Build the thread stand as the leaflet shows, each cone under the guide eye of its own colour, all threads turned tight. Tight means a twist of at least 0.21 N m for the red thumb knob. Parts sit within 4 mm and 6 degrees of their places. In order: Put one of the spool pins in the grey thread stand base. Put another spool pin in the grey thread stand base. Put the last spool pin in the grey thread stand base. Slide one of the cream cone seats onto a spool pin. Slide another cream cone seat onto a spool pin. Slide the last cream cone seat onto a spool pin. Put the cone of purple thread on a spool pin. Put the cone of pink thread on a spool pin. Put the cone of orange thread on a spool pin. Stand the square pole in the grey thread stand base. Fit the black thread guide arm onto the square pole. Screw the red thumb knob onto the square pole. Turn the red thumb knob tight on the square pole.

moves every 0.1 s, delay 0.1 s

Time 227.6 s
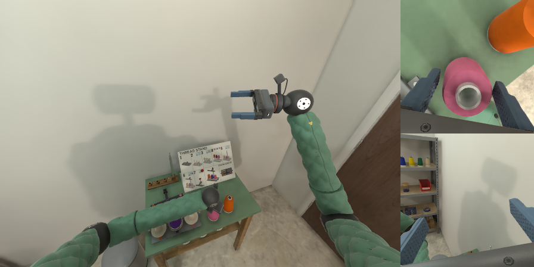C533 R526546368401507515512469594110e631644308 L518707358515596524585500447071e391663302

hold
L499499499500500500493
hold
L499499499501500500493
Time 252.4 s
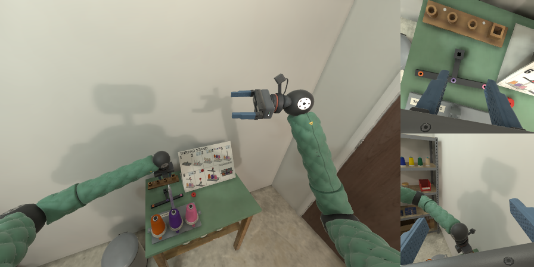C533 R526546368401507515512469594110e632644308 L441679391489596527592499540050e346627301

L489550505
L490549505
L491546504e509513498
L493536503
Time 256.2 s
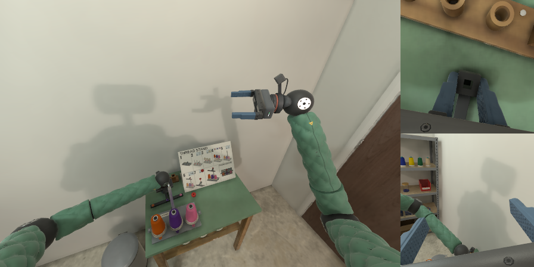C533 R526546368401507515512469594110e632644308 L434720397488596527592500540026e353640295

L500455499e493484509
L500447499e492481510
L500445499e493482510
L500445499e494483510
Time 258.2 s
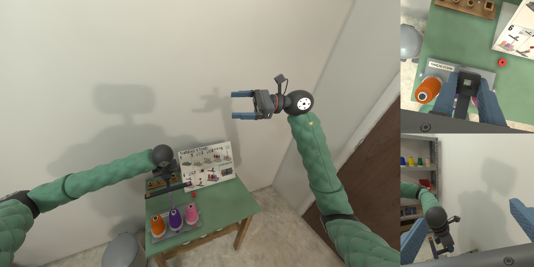C533 R526546368401507515512469594110e632644308 L455646364489595528594501534026e344616307

L508508475e503509497
L503505486
hold
hold
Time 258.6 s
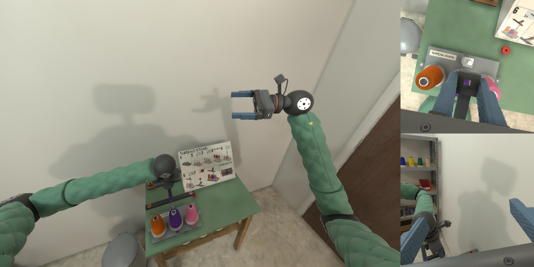C533 R526546368401507515512469594110e632644308 L458649355490595528594500533026e345619306

hold
L497499507499500499500
L495501513
L494503514
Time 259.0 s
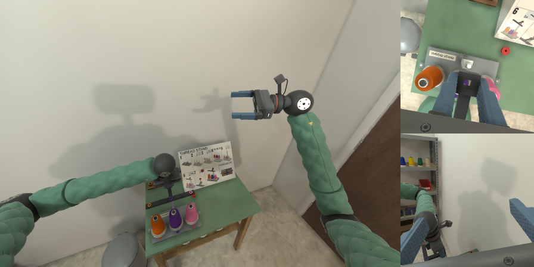C533 R526546368401507515512469594110e632644308 L457649357490596527594500533026e345619306

L495506510500500500500
L497508505
L499511501
L500513499
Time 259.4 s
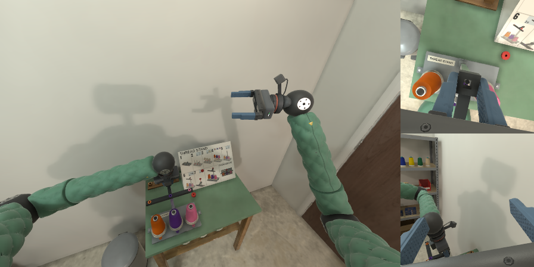C533 R526546368401507515512469594110e632644308 L456652361490596527594500533026e344618305

L500514498
L500514499
L500513499
L500508499
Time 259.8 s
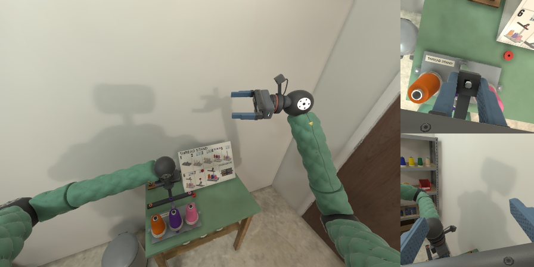C533 R526546368401507515512469594110e632644308 L456659361490596527594500533026e344621304

hold
hold
R496509500499501498500 L500500499500500500521
R492520502497502495494 L499499500
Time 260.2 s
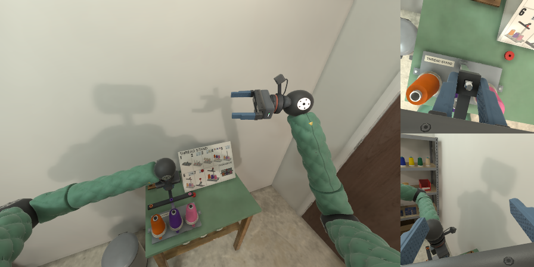C533 R526547368401507515512469594110e632644308 L456660361490596527594500533026e344622303

R488534504495504491500 L497495506
R484546505494505487489 L493490514
R482553505493506485500e508498495 L483488524500498500500
R481556506492506484496 L471488530500495500500
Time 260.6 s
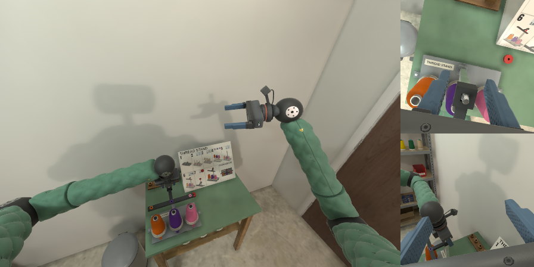C533 R521563370404522519513474596099e636643305 L454658365490596527594500533047e344621304

R480557506492506485500 L458494528500492500500e483484491
R480556507492506485495 L450500523500491500500
R481557506492507484500 L445504519500490500500
R483555505492507484495 L446505515500489500500
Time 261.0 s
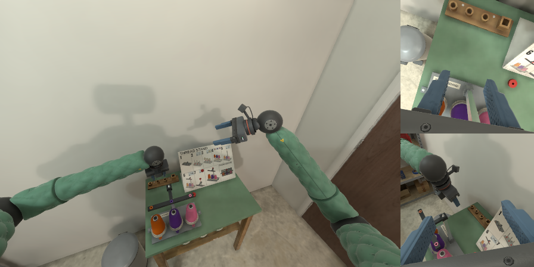C533 R513587374413544523517482597090e638643303 L437657377487596525590501543047e337614299

R484556505492506484500e488503509 L448505512501489500500
R485558506492506484496 L450505511501489500500
R486557506492506484500 L461504507500491500500
R488557505491507484495 L473502504500493500500
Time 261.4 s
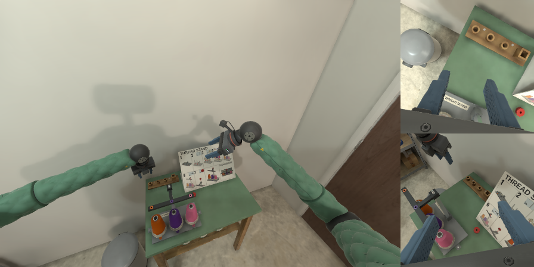C533 R506611377428565524522489597081e635643306 L416660382484596523582500557047e328610289

R489556505491507484500 L488500502
R491556505492507484495e478507512 L496499500
R491556504492506484500e476508512
R491558504492506484495e474508513
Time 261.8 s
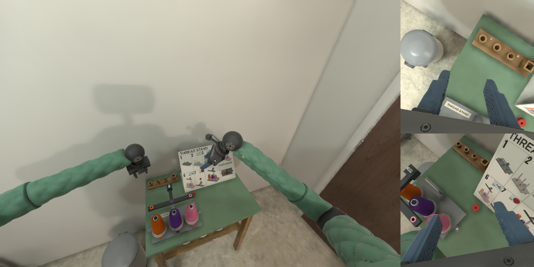C533 R501635379447582521530495595071e629645310 L410660383483596523580500560047e326608286

R492557505492507483500e474507514
R493557504492507483496e472507513
R494556504491507484500e471507513
R495555504491507484492e470507513
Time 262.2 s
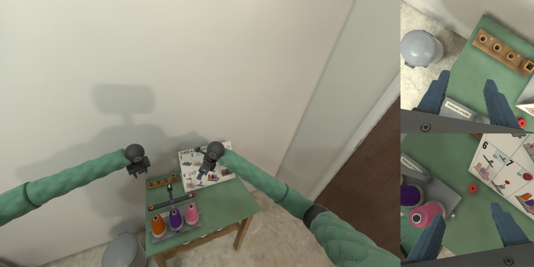C533 R498659381469594514537498593062e619649314 L411660383483596523580500560047e326608286

R494557504492506484500e467508513
R493553505493506485500e467508511
R491554506494505488500e466509509
R488553508496504491500e467509507
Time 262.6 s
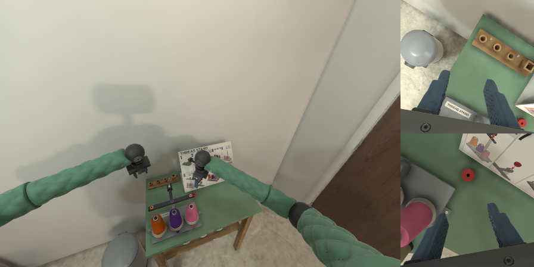C533 R495683383492600504546500589054e608652318 L411660383483596523580500560047e326608286

R487550510498502494500e469509505
R486547511498501497500
R488536509499501499500
R492524506
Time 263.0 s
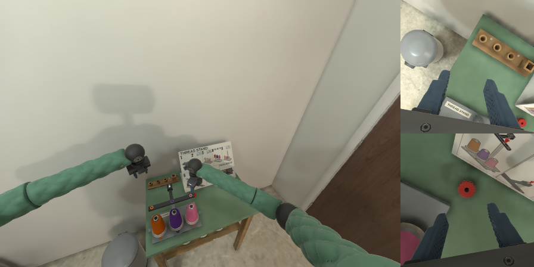C533 R489704388500600499548501588054e597656320 L411660383483596523580500560047e327608286

R497511503501500500500
R499503500
hold
hold
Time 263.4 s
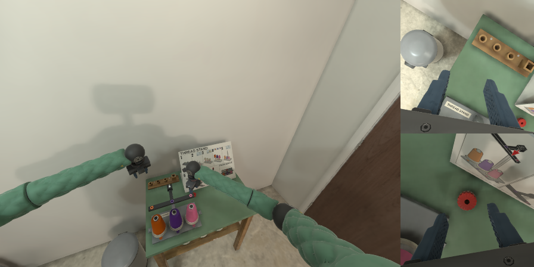C533 R487709389500600500549500587054e593657320 L411660383483596523580500560047e327608286

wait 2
R501498499 L502499499
R502497499
L502498499
hold
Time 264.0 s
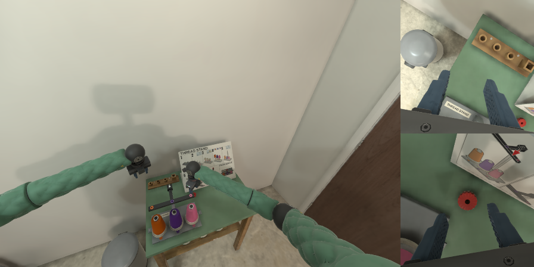C533 R487709389500600500549500587054e594657320 L411660383483596523580500560047e327608286

hold
hold
R500507499
R500516499
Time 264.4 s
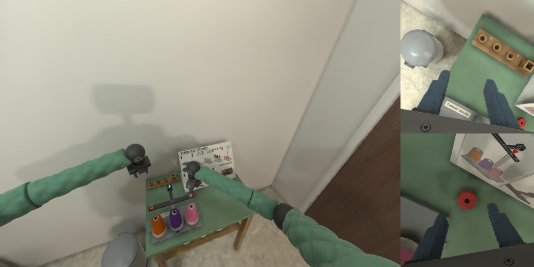C533 R487709389500600500549500587054e594657320 L411660383483596523580500560047e327608286

R500523499
R500525500
R500523499
R501517499e490506497
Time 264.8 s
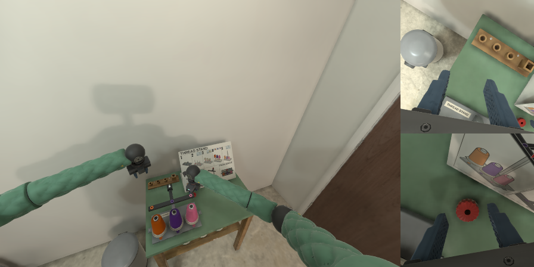C533 R487719389500600500549500587054e592658318 L411660383483596523580500560047e327608286

R501509499
hold
hold
R501499499500500500493
hold
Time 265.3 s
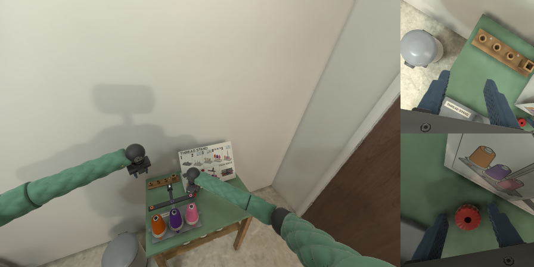C533 R487723389500600500549500587054e591660317 L411660383483596523580500560047e327608286

hold
R501498499500500500493
hold
R501498499500500500493
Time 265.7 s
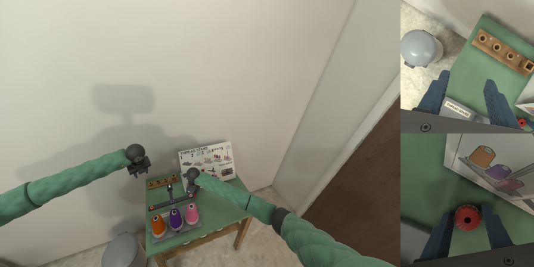C533 R487723389500600500549500587040e591660317 L411660383483596523580500560047e327608286

hold
R501499499500500500493
hold
hold
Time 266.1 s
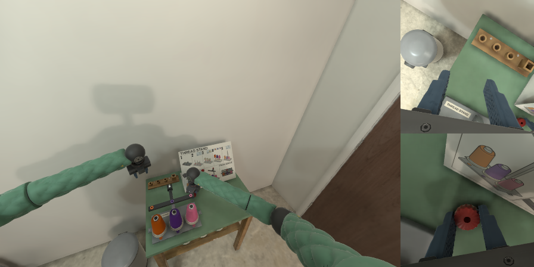C533 R487723389500600500549500587031e591660317 L411660383483596523580500560047e327608286

hold
R500499499500500501493
R500499499500500501504
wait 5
R501490499
